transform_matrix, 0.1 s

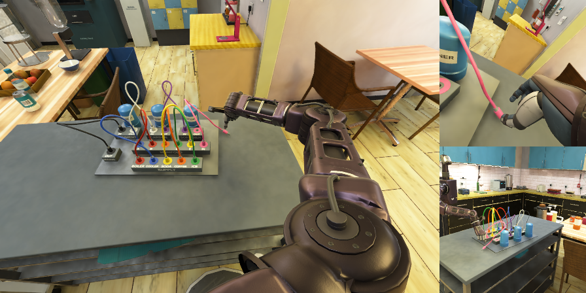R 573 -409 70, 10 11 -99, 72 -69 0, 16, tips 12 19 104, 13 59 106, 5 37 62, -8 34 55, -18 33 50. Base. Head -36 49. Camera 115 -48 584, 54 -38 -75, -58 -81 0
matrix: 0.685 0.722 0.099 0.573 0.714 -0.692 0.109 -0.409 0.147 -0.004 -0.989 0.070; gripper: 0.016; thumb: 0.012 0.019 0.104; index: 0.013 0.059 0.106; middle: 0.005 0.037 0.062; ring: -0.008 0.034 0.055; little: -0.018 0.033 0.050
base: 0.000 0.000 0.000
head: -0.621 0.851

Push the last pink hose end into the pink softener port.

matrix: 0.690 0.720 0.078 0.574 0.714 -0.694 0.088 -0.407 0.117 -0.005 -0.993 0.055; index: 0.012 0.058 0.106; little: -0.018 0.033 0.049
